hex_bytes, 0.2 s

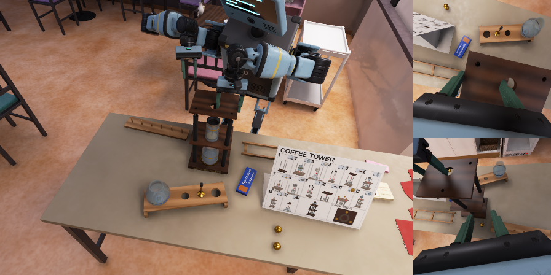R -46 597 905, 8 77 -64, -99 0 -12, 38. L 119 622 727, -3 98 -22, -99 0 15, 76. Base. Camera 993, 4 74 67, 100 -5 0

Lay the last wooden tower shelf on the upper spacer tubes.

800800800800800800A767F480083780080080066F800800800
